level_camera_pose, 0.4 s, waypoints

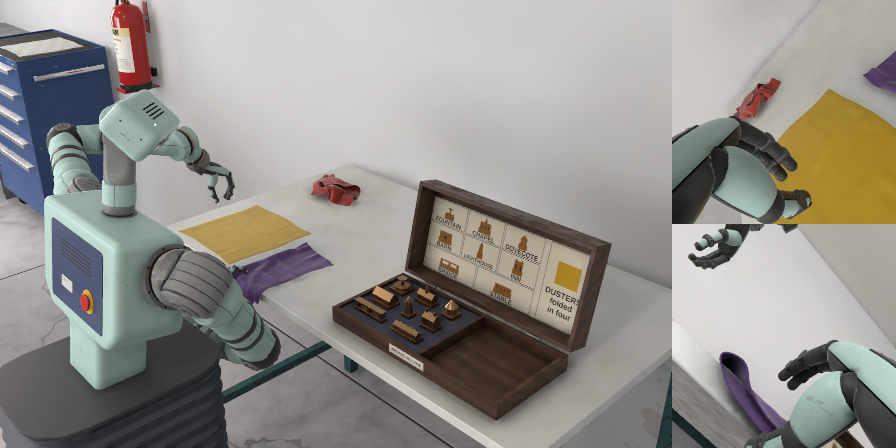R -264 950 1638, 73 25 64, 19 -97 17, 59, tips 12 4 105, 18 75 106, 4 75 105. L -331 814 1876, 0 100 0, -76 0 -66, 20, tips 13 -23 104, 18 -55 105, 3 -56 105. Base. Camera 953, -1 43 90, 100 3 0
R434738659573525564519403517059t500500500i500500500m500500500 L417703719500600500424500434020t500500500i500500500m500500500 B500500500

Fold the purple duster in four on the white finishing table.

R434737660573526564519403517055t500503500i500496500m500496500 L417703719500600500424500435020i500500499
